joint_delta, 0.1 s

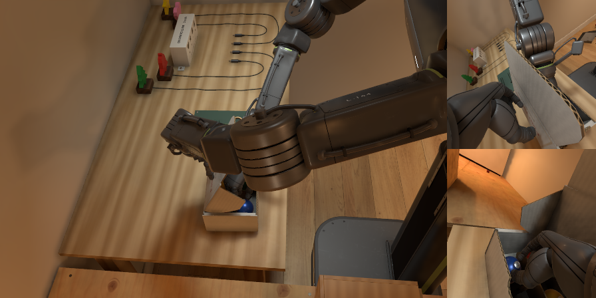R joints 49 10 -103 64 38 -13 41, 452 93 60, -9 23 -97, 67 73 11, 10, tips 13 23 104, 13 55 105, 5 37 62, -8 34 56, -18 33 50. L joints 84 22 -122 71 121 -43 -51, 518 88 187, -12 25 -96, -6 96 26, 25, tips 12 -13 104, 12 -65 105, 5 -37 62, -8 -34 56, -18 -33 50. Torso joints 934. Base. Camera 344 646 983, 15 -61 -78, -99 -12 -10

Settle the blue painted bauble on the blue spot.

R500500499500501500500494t500504500i500495500m500500501r500500501l501500499 L500500500500500500500499t500500500i500500500m500500500r500500500l500500500 B500500500
